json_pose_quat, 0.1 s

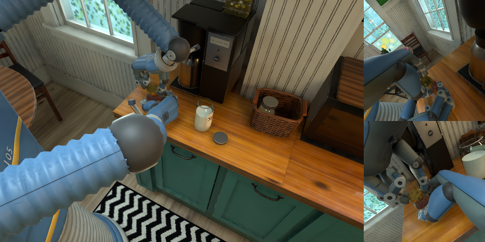R 588 377 967, -15 88 -45, 99 17 0, 62, tips 27 29 198, 42 115 200, 11 117 199, -19 67 92. L 583 382 1040, -3 5 -100, 59 -80 -6, 52, tips 27 -35 198, 42 -112 199, 11 -112 199, -18 -68 94. Camera 449 -438 1768, 21 62 -76, 96 -29 3
{"right": {"position": [0.588, 0.377, 0.967], "rotation": [0.399, -0.549, -0.653, -0.337], "gripper": 0.062, "thumb": [0.027, 0.029, 0.198], "index": [0.042, 0.115, 0.200], "middle": [0.011, 0.117, 0.199], "ring": [-0.019, 0.067, 0.092]}, "left": {"position": [0.583, 0.382, 1.040], "rotation": [0.029, -0.949, -0.313, 0.006], "gripper": 0.052, "thumb": [0.027, -0.035, 0.198], "index": [0.042, -0.112, 0.199], "middle": [0.011, -0.112, 0.199], "ring": [-0.018, -0.068, 0.094]}}

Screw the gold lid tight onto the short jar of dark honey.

{"right": {"position": [0.587, 0.377, 0.967], "rotation": [0.400, -0.549, -0.652, -0.336], "gripper": 0.047, "thumb": [0.028, 0.059, 0.192], "index": [0.041, 0.100, 0.197], "middle": [0.011, 0.102, 0.195], "ring": [-0.019, 0.069, 0.090]}, "left": {"position": [0.582, 0.384, 1.038], "rotation": [0.014, -0.922, -0.387, 0.001], "gripper": 0.037, "thumb": [0.027, -0.039, 0.197], "index": [0.042, -0.111, 0.199], "middle": [0.011, -0.111, 0.198]}}
